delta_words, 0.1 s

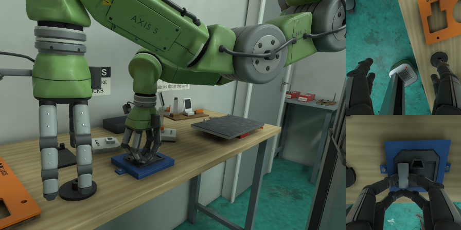R -67 275 599, -1 100 2, 68 0 73, 15, tips 18 -15 146, 18 16 145, -18 5 142, -18 -5 142. L -145 153 310, -1 100 0, -45 0 89, 126, tips 18 74 147, 18 -74 147, -18 -74 147, -18 74 147. Base. Camera 318, 2 24 97, 100 -7 0

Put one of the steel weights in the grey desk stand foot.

R down 4 tipaway 0 close 15t500526486i500463479m500476485r500525485 L right 0 tipaway 0 B500500500
